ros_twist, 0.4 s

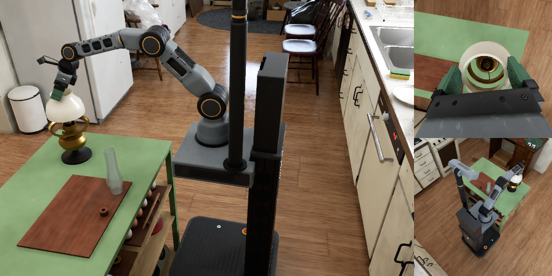R 695 69 326, 46 19 -87, 38 -93 0, 88. Base. Camera -249 1284 1017, 21 -81 -55, -97 -24 -2

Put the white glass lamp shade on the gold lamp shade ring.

twist: {linear: {x: -0.001, y: 0.001, z: -0.106}, angular: {x: 0.00, y: 0.00, z: 0.00}}
gripper: {position: 0.079}
cmd_vel: {linear: {x: 0.000, y: 0.000}, angular: {z: 0.000}}
